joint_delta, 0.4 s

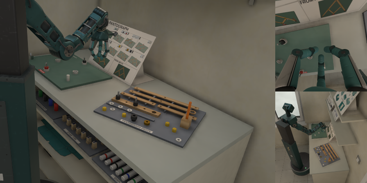R joints 38 35 91 23 -92 151, 509 -286 912, 0 0 -100, -100 3 0, 19, tips 0 -18 152, 16 9 152, -16 9 152. Torso joints 641. Base. Camera -903 -375 1393, 90 -9 -43, -5 -99 12

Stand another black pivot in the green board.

R626468575571418429499t500500500i500500500m500500500 B500500500
